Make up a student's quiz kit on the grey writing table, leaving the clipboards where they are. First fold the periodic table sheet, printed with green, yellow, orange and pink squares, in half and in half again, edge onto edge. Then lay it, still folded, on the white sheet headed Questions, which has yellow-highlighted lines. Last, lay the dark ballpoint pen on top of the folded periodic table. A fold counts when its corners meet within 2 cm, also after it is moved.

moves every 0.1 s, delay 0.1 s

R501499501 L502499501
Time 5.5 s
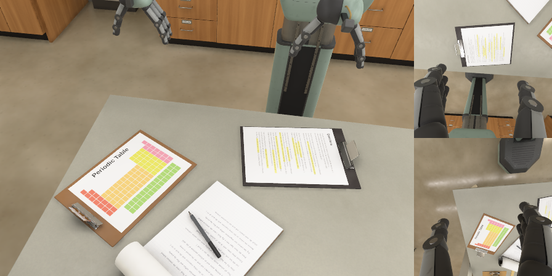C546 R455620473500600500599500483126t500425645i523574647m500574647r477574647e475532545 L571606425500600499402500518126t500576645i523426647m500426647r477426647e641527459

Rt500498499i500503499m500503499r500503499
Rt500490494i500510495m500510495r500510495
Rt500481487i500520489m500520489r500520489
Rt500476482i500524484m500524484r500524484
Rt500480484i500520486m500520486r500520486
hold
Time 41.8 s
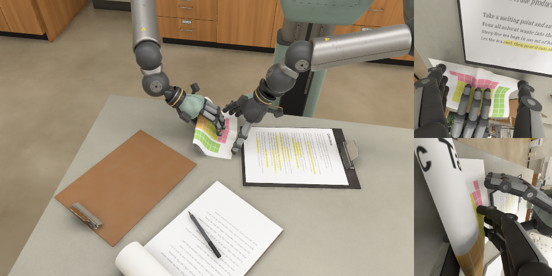C546 R510681440577562487561422490000t500492646i523498645m500509648r477498646e453600520 L521681437453588507501508400126t500576645i523426646m500426647r477426647e628599433

L500503501
L500502501
L501502501
hold
L502501501
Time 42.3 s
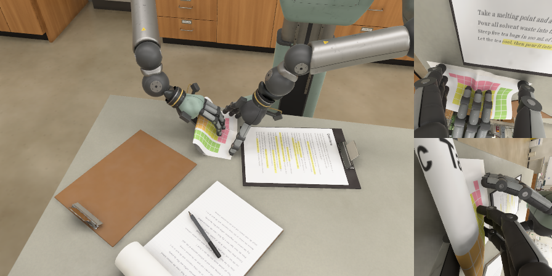C546 R510681440577562487561422490000t500492646i523498645m500509648r477498646e453600520 L521682437452587509496508400126t500576645i523426646m500426647r477426647e628600434

Lt500499500
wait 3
L501501501t500498500
L501502501
hold
L502502501t500498501
hold
hold
Rt500510496i500499500m500492497r500500499 Lt500497502
R502499500t500503497i500506501m500497498r500506501 L501503501
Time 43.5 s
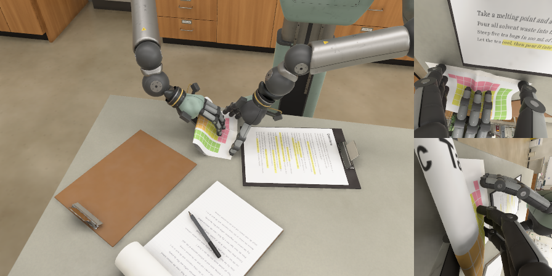C546 R510681440577562487561422490000t500492646i523498645m500509648r477498646e453600520 L521682437452587508496507400126t500577644i523426646m500426647r477426647e628600433

R503498500t500495498i500513501m500503498r500513501 Li500501500
R504498500t500492499i500515501m500505499r500515501
R504499500t500491500i500513501m500506499
R504500500t500494500i500507500m500504500
R505500500i500503500
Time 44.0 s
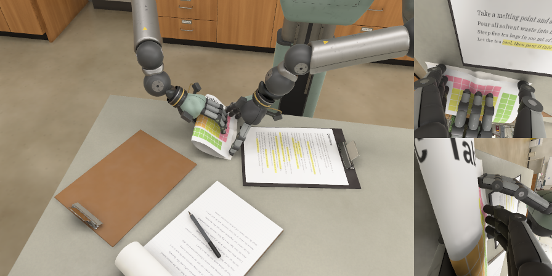C546 R511681440577562487561422490009t500487645i523511646m500513647r477512646e453600520 L521682437452587507497506400126t500576645i523426646m500426647r477426647e628600434

R506500500 Li500501501
R506500500 Lt500497502
R505499500
R504499500
R503499500t500501500 Lt500497501
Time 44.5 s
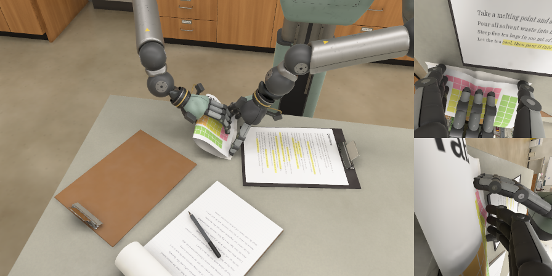C546 R514681440577562487561422490013t500484645i523514646m500514647r477514646e453601519 L521682437452587507497506400126t500576645i523426647m500426647r477426647e628600434

hold
Lt500497500
Li500502501
L502502501
Rt500501500i500499500m500498500r500498500
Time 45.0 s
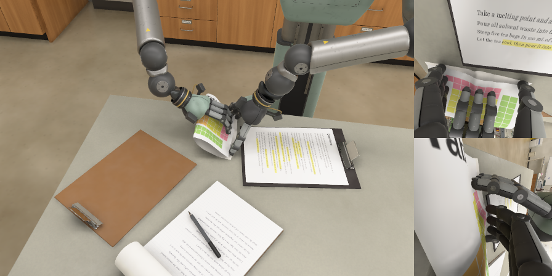C546 R514681439577562487561422490012t500485645i523514646m500514647r477514646e453601519 L521682437452588507497506400126t500576645i523425647m500426647r477426647e628600434

R502500501t500504500i500496500m500495500r500495500 L502503501
Li500502500
R502500500t500504500i500496500m500495500r500495500
R502500500t500504500i500496500m500495500r500495500
Rt500504500i500496500m500495500r500495500
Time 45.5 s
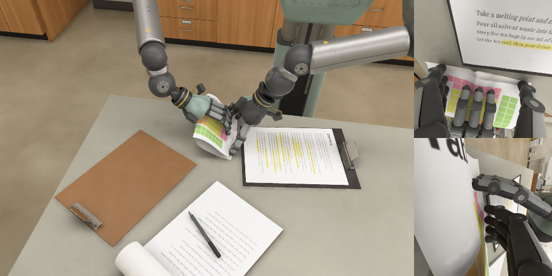C546 R514681439577562487561422490004t500488645i523511646m500510647r477510647e453601519 L521682437452587507497506400126t500576644i523426647m500426647r477426647e628600433

R501500501t500504500i500496500m500495500r500495500 Lt500496502i500502501
Rt500504500i500495500m500494500r500495500
Rt500505500m500493499r500495500
Rt500506499i500495500r500496500
Rt500502499i500495500m500497498
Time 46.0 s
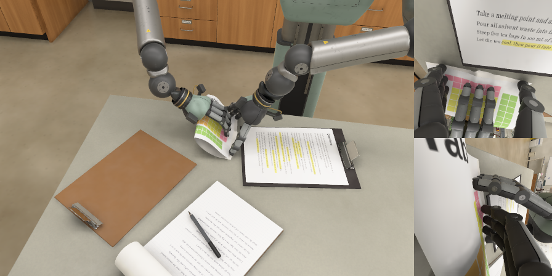C546 R515682439577562487561422490000t500490646i523505647m500507648r477503647e453601519 L521682437452587507497506400126t500576645i523426647m500426647r477426647e628600433

Rt500506497i500499499m500493497r500498499
Rt500510496i500498499m500491497r500497499
Rt500511495i500498498m500490496r500496498
Lt500496502
Rm500490496 L502502502
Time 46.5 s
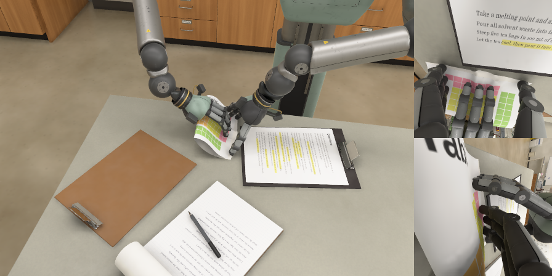C546 R515682439577562487561422490000t500491646i523501646m500507648r477500646e453601519 L521682437452587507497506400126t500576645i523426647m500426647r477426647e628600433

L503501501
L504498501
L504494501
R501499501 L502492501i500499500
L497492502t500501500
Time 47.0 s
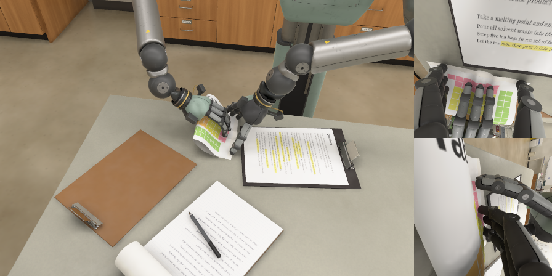C546 R514682439577562487561422489000t500491646i523500645m500507648r477498646e453601519 L522681437452588508496507400126t500573646i523428647m500426647r477426647e629600433

L493494503t500503499
L491498503501501499500
L493502502t500502499
L496505502
L500507502
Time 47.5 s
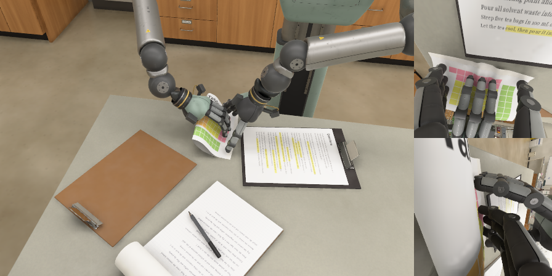C546 R514682439577562487561422490000t500491646i523500645m500507648r477498645e453601519 L518680438453588510496509400126t500575646i523426647m500426647r477426647e625599435

L501506501
L501503501
hold
hold
hold
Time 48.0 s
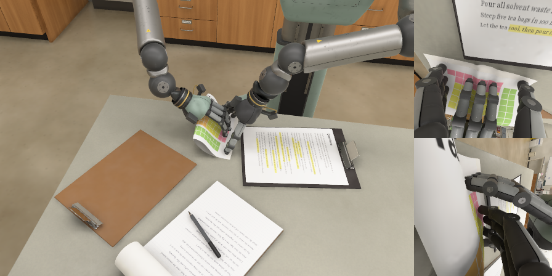C546 R514682439577562487561422490000t500491646i523500645m500507648r477498645e453601519 L517682438453588509496508400126t500576645i523426647m500426647r477426647e624600435

L502503500
hold
L502503501
L502504501
hold
Lt500499500
hold
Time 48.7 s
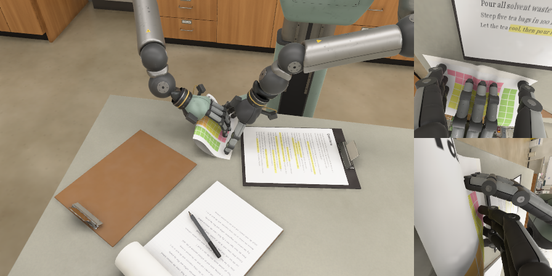C546 R514682439577562487561422490000t500491646i523500645m500507648r477498645e453601519 L517682438453588508496507400126t500576645i523426647m500426647r477426647e624600435

hold
L502500500
L502498500t500498500
L500497500502501500500
L498497501501502500500
L497498502501503500500
L497501502t500501500
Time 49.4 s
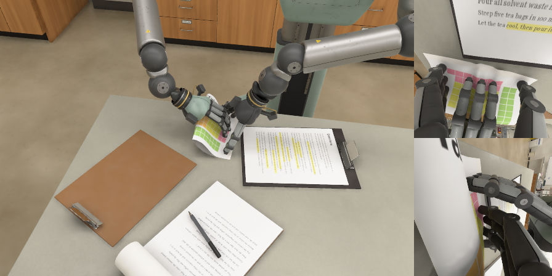C546 R514682439577562487561422489000t500491646i523500645m500507648r477498645e453601519 L517682438453588510494508401126t500575645i523426647m500426647r477426647e623600435

L499503501500501500500
L501504501
Lt500500501
hold
L501503500
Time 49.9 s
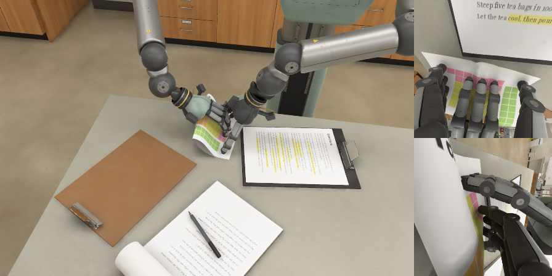C546 R514682439577562487561422490000t500491646i523500645m500507648r477498645e453601519 L516682438453588510492508401126t500575645i523426647m500426647r477426647e622600436

hold
Lt500501500
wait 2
Lt500501499
L501504500
hold
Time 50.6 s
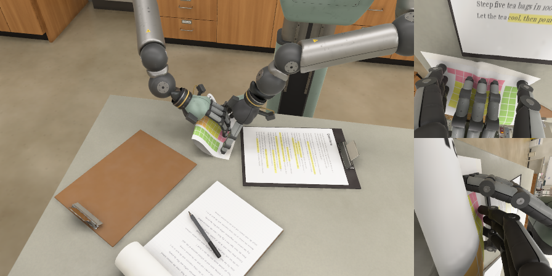C546 R514682439577562487561422490000t500491646i523500645m500507648r477498645e453601519 L515682438453588510492507401126t500575646i523426647m500426647r477426647e622600436

hold
Lt500501499
Rt500506497i500504501m500495497r500504500
Rt500499498i500510501m500502498r500511501
Rt500494499i500513502m500506498r500515501 Lt500501500
Rt500493499m500507498r500513501
Rt500493500m500506500
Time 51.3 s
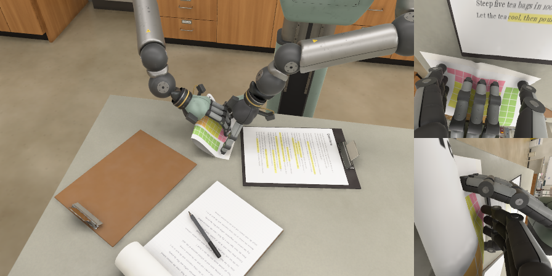C546 R514682439577562487561422490001t500490645i523508646m500509647r477506646e453601519 L515682438453588510492507401126t500576644i523426647m500426647r477426647e621600436

Rt500497500i500503500 Li500500499
Rm500501501
Rt500497501i500502500m500501500r500501500
R499499500 Lt500499501
R498499501t500495501i500502500m500502500r500502500
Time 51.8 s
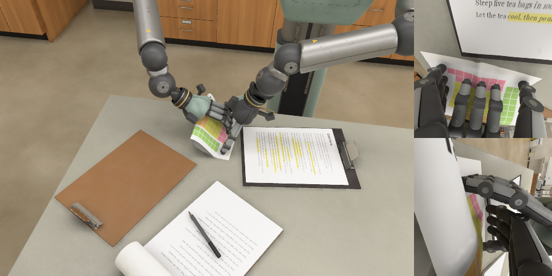C546 R514682439577562487561422490012t500485644i523514647m500515647r477514646e453601519 L515682438453588510492507401126t500577644i523426646m500426647r477426647e621600436

R496498501t500492501i500504500m500504500r500504500 Li500500501
R495498501t500494501i500502500m500502500r500502500 Lt500498501
R492497500t500490501i500504500m500504500r500504500 L502504501
R489497500500499499500t500490501i500504500m500504500r500504500 Lt500498501
R487497500500497498500t500490501 Lt500497501
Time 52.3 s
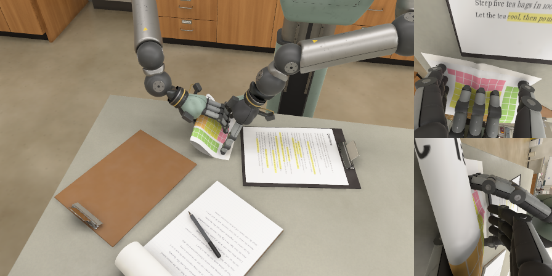C546 R511681439577562487561422490021t500480645i523518647m500518647r477518646e453601519 L515682438453588510492507401126t500577645i523426647m500426647r477426647e621600436

R488498501500496497500t500492500
R491498500500497497500
R495498500500498498500 Li500501500
Rt500496501 Lt500496501
hold
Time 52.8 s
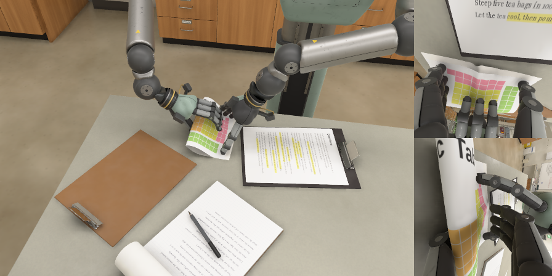C546 R506679440581558491558419493030t500474644i523521647m500521647r477521647e454600517 L515682438453588510492507401126t500577644i523426647m500426647r477426647e622600436

Rt500498501
Rt500499501
hold
R501498501t500500501 Lt500495502
R501497501t500500501 Li500502500
Rt500502501
Rt500503500 Lt500494503
R501499500t500503499 Li500501501
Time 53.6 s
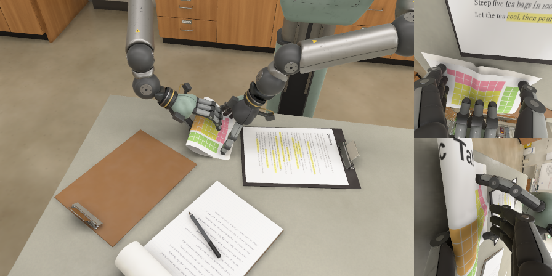C546 R506679440581558491558419493029t500475646i523521647m500521647r477521647e453600517 L515682438453588510492507401126t500577644i523426646m500426647r477426647e622600436

hold
L502503501t500494503
L502502502
L502502502
L503501501
L504501500502498500500i500499500
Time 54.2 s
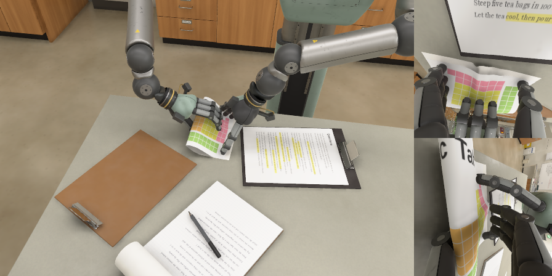C546 R506679440581558491558419493026t500477645i523521647m500521647r477521647e454600517 L515682437453588510492507401126t500575645i523427647m500426647r477426647e622600436

L506501499502496500500i500499500
L508501497502494499500
L508502496502494499500t500497501
L508502496501494499500
L508502497501494499500t500499500
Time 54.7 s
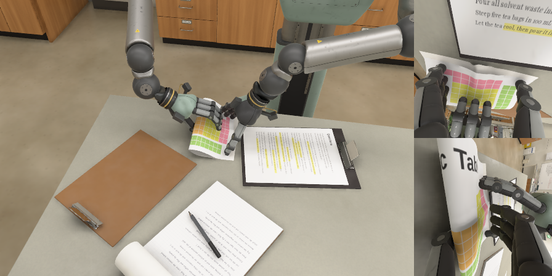C546 R506679440581558491558419493026t500477645i523521647m500521647r477521647e453600517 L517682436453588507499508400126t500572647i523426647m500426647r477426647e624600435

L507501497502495500500t500501499
L507501497502495500500
L506501498501496500500t500502499
L504501499501497499500t500503499
L504501499t500503499
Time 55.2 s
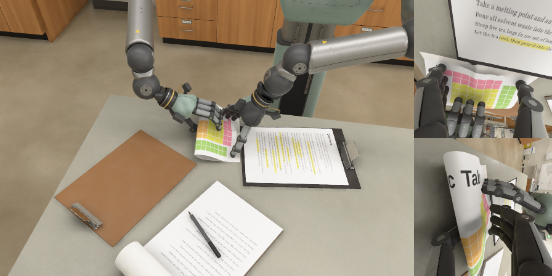C546 R506679439581558491558419493026t500477645i523521647m500521647r477521647e454600517 L520682434452588504507508401126t500573646i523426647m500426647r477426647e627601434

L504501500501499500500t500503499
L504500501
L505500500t500502499
L505500500
hold
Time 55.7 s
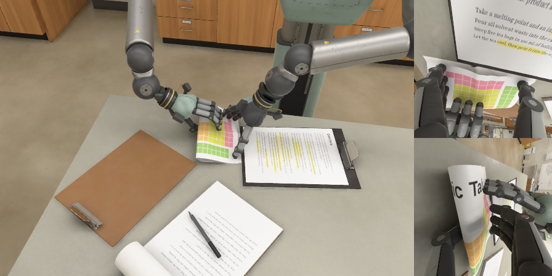C546 R506679439581558491558419493026t500477645i523521647m500521647r477521647e454600517 L521682433453588504508508401126t500576645i523426647m500426647r477426647e628601434

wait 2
L502500501
L503501501
L504500502
L504500502
L503500502t500499501
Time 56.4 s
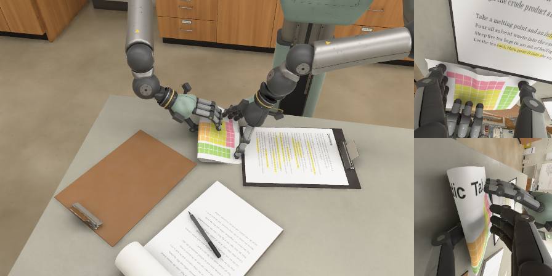C546 R506679440581558491558419493026t500477645i523521647m500521647r477521647e453600517 L522682434453588503508508401126t500577644i523426647m500426647r477426647e629601433

L503500502
Lt500498501
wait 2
L502501501t500498501
L502502501
L502503501t500497501
hold
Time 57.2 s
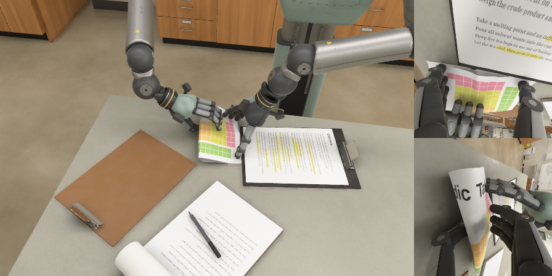C546 R506679440581558491558419493026t500477645i523521647m500521647r477521647e454600517 L522682434452588503508508401126t500577645i523426647m500426647r477426647e630601433

L501503502
L500504502
L500504503502502500500
L498503504502504500500t500496502
L496503505502505500500
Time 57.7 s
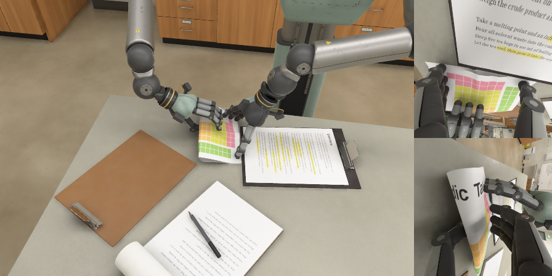C546 R506679440581558491558419493026t500477645i523521647m500521647r477521647e454600517 L522682434453588503508507401126t500577644i523426647m500426647r477426647e629601433

L495503506502505500500t500495503i500501500
L495503506502505500500t500494503
L496503506502506500500
L497503506502505500500t500493503
L497503505502504500500t500492503
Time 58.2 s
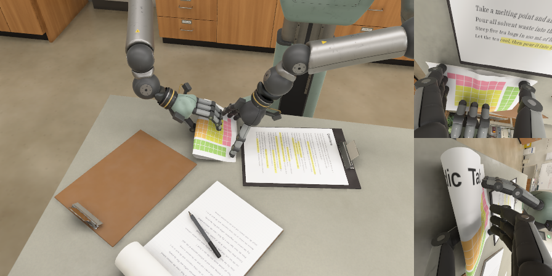C546 R506679440581558491558419493026t500477645i523521647m500521647r477521647e454600517 L520682436453588506499507400126t500578644i523426647m500426647r477426647e626601434

L498503505502503500500
Lt500492503
hold
hold
R499498501500499499500t500502500i500497500m500498500r500498500
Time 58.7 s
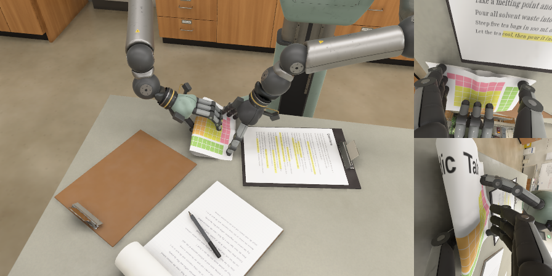C546 R506679440581558491558419493026t500477645i523521647m500521647r477521647e454600517 L519682437453588508496507400126t500576645i523426647m500426647r477426647e625600434

R496497501t500505500i500495500m500495500r500495500
R492496502499500498500i500495500 Lt500493503
R489496502499500498500t500505500i500495500m500495500r500495500
R488496502500500497500t500501500i500499500m500499500r500499500
R488495502500500497500t500505498i500496499m500497499r500497499
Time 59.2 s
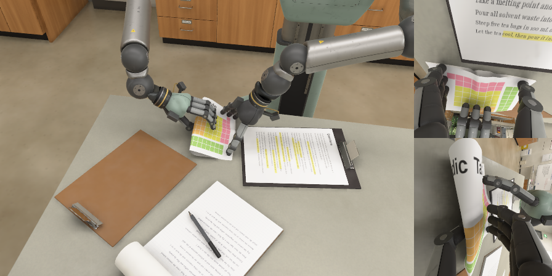C546 R501677440583556491555417494016t500482645i523516647m500516647r477516647e453600517 L519682437453588508496507400126t500576645i523426647m500426647r477426647e625600434

R489495502500500497500t500501500i500498500m500499500r500499500
R489495501t500503499i500498499m500498499r500498499 Lt500492502
R490496501500500498500t500509496i500495498m500495498r500495498e502496493
R491496502500500497500t500517493i500491497m500491497r500491497
R492496502t500516493i500492497
